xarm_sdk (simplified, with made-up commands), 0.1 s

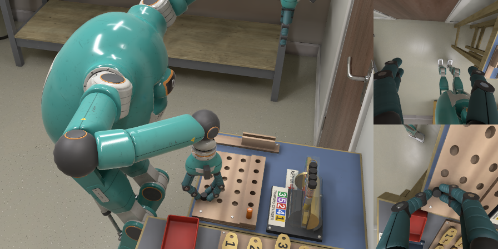R 349 -346 17, 1 0 -100, 92 39 1, 13, tips 0 -15 146, 12 15 147, -12 15 147. L 495 223 203, 0 0 -100, 0 -100 0, 126, tips 0 75 145, 12 -74 147, -12 -74 147. Base. Camera 492 -1180 974, -17 74 -65, 97 22 0
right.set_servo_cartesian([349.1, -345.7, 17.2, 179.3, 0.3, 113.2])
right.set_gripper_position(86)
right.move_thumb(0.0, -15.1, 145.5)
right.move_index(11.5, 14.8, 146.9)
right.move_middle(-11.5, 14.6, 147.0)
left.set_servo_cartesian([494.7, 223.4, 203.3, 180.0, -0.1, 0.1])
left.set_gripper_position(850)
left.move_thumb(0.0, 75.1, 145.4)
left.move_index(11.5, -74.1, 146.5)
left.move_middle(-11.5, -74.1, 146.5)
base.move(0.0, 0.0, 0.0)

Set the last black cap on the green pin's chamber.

right.set_servo_cartesian([349.7, -345.7, 14.5, 179.2, 0.2, 113.2])
right.set_gripper_position(0)
right.move_thumb(0.0, -12.4, 145.4)
right.move_index(11.5, 12.7, 146.7)
right.move_middle(-11.5, 11.7, 146.5)
left.set_servo_cartesian([495.2, 223.1, 203.1, 180.0, 0.0, 0.1])
